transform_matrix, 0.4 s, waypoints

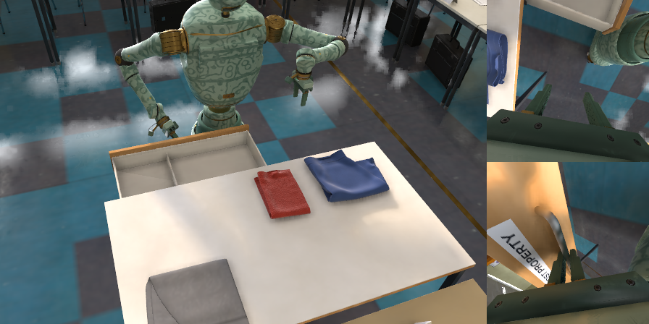R 241 -269 698, 74 41 -53, -58 -1 -81, 10. L 399 255 980, -1 1 -100, -100 -8 1, 61. Base. Camera 1824 -552 2150, -67 26 -70, 33 94 4
right matrix: 0.337 -0.581 0.741 0.241 -0.913 -0.008 0.409 -0.269 -0.232 -0.814 -0.533 0.698; gripper: 0.010
left matrix: 0.075 -0.997 -0.010 0.399 -0.997 -0.075 0.006 0.255 -0.007 0.009 -1.000 0.980; gripper: 0.061
base: 0.000 0.000 0.000

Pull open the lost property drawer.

right matrix: 0.337 -0.583 0.739 0.229 -0.912 -0.005 0.411 -0.268 -0.235 -0.812 -0.533 0.698; gripper: 0.000
left matrix: 0.075 -0.997 -0.009 0.399 -0.997 -0.075 0.006 0.255 -0.007 0.009 -1.000 0.981
